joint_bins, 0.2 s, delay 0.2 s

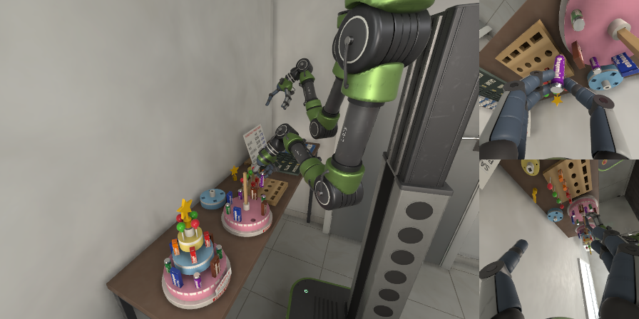R joints 57 16 131 -132 107 19, 409 -439 1262, 31 54 -79, -87 50 0, 100, tips 0 -59 146, 12 58 147, -12 58 147. L joints -57 1 104 -43 -92 -78, 405 -116 1002, 27 -27 -92, 72 70 0, 10, tips 0 13 145, 12 -15 147, -12 -14 146. Torso joints 785. Base. Camera 172 773 1514, 32 -85 -42, -94 -34 -5

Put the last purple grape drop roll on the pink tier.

128 128 127 128 128 128 202 128 128 128 128 128 128 128 128 128 150 107 138 136 155 113 0 128 128 128 128 128 128 128 128 128 128 128 128 128
